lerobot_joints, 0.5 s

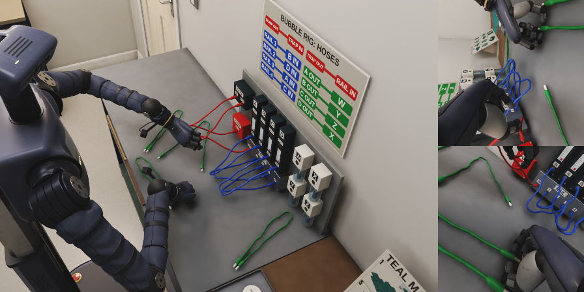R joints 23 28 -66 111 7 -67 59, 413 -10 -4, -4 14 -99, 96 26 0, 9, tips 17 30 107, 18 64 108, 6 43 74, -10 41 66, -21 39 60. L joints 39 51 -62 112 43 -31 -45, 545 127 116, 73 0 -68, -1 100 0, 12, tips 15 -28 124, 15 -66 125, 7 -44 74, -10 -40 66, -22 -39 59. Torso joints 791. Base. Camera 170 -858 1157, 30 64 -71, 90 -43 0
{"right_j1.pos": 23.0, "right_j2.pos": 27.8, "right_j3.pos": -65.5, "right_j4.pos": 111.3, "right_j5.pos": 6.7, "right_j6.pos": -66.6, "right_j7.pos": 59.2, "right_grip.pos": 9, "right_thumb_x.pos": 17.4, "right_thumb_y.pos": 30.2, "right_thumb_z.pos": 106.5, "right_index_x.pos": 17.6, "right_index_y.pos": 63.9, "right_index_z.pos": 107.9, "right_middle_x.pos": 6.3, "right_middle_y.pos": 43.4, "right_middle_z.pos": 74.5, "right_ring_x.pos": -9.8, "right_ring_y.pos": 40.6, "right_ring_z.pos": 65.6, "right_little_x.pos": -21.1, "right_little_y.pos": 38.8, "right_little_z.pos": 59.9, "left_j1.pos": 38.7, "left_j2.pos": 50.9, "left_j3.pos": -62.2, "left_j4.pos": 111.8, "left_j5.pos": 43.4, "left_j6.pos": -31.4, "left_j7.pos": -44.8, "left_grip.pos": 13, "left_thumb_x.pos": 15.0, "left_thumb_y.pos": -27.5, "left_thumb_z.pos": 124.5, "left_index_x.pos": 15.2, "left_index_y.pos": -65.9, "left_index_z.pos": 125.1, "left_middle_x.pos": 6.6, "left_middle_y.pos": -43.5, "left_middle_z.pos": 73.7, "left_ring_x.pos": -10.1, "left_ring_y.pos": -40.4, "left_ring_z.pos": 66.2, "left_little_x.pos": -21.6, "left_little_y.pos": -39.2, "left_little_z.pos": 59.4, "t1.pos": 790.9, "forward.pos": 0.0, "left.pos": 0.0, "turn_left.pos": 0.0}

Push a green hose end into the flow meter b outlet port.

{"right_j1.pos": 23.0, "right_j2.pos": 27.8, "right_j3.pos": -65.5, "right_j4.pos": 111.2, "right_j5.pos": 6.7, "right_j6.pos": -66.6, "right_j7.pos": 59.2, "right_grip.pos": 0, "right_thumb_x.pos": 17.4, "right_thumb_y.pos": 34.7, "right_thumb_z.pos": 106.5, "right_index_x.pos": 18.8, "right_index_y.pos": 57.2, "right_index_z.pos": 108.0, "right_middle_x.pos": 6.2, "right_middle_y.pos": 43.5, "right_middle_z.pos": 74.7, "right_ring_x.pos": -9.9, "right_ring_y.pos": 40.7, "right_ring_z.pos": 65.4, "right_little_x.pos": -20.9, "right_little_y.pos": 38.8, "right_little_z.pos": 60.0, "left_j1.pos": 38.8, "left_j2.pos": 50.9, "left_j3.pos": -62.2, "left_j4.pos": 111.8, "left_j5.pos": 43.4, "left_j6.pos": -31.4, "left_j7.pos": -44.8, "left_grip.pos": 12, "left_thumb_x.pos": 15.1, "left_thumb_y.pos": -27.5, "left_thumb_z.pos": 124.3, "left_index_x.pos": 15.0, "left_index_y.pos": -66.0, "left_index_z.pos": 125.1, "left_middle_x.pos": 6.5, "left_middle_y.pos": -43.6, "left_middle_z.pos": 73.4, "left_ring_x.pos": -10.2, "left_ring_y.pos": -40.4, "left_ring_z.pos": 65.7, "left_little_x.pos": -21.4, "left_little_y.pos": -39.2, "left_little_z.pos": 59.4, "t1.pos": 790.8, "forward.pos": 0.0, "left.pos": 0.0, "turn_left.pos": 0.0}
